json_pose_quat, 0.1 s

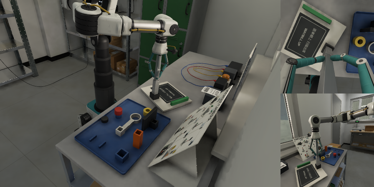R 507 -25 908, 0 1 -100, -36 -93 -1, 17, tips 0 -13 199, 13 8 199, -14 8 199. Base. Camera 996 -804 1407, -50 65 -56, 77 64 6
{"arm": {"position": [0.507, -0.025, 0.908], "rotation": [0.006, -0.983, 0.185, 0.002], "gripper": 0.017, "thumb": [0.000, -0.013, 0.199], "index": [0.013, 0.008, 0.199], "middle": [-0.014, 0.008, 0.199]}, "base": [0.000, 0.000, 0.000]}

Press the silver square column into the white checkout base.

{"arm": {"position": [0.507, -0.026, 0.909], "rotation": [0.005, -0.983, 0.185, 0.001], "gripper": 0.002, "thumb": [0.000, 0.003, 0.193], "index": [-0.011, -0.002, 0.188], "middle": [0.012, -0.003, 0.188]}}
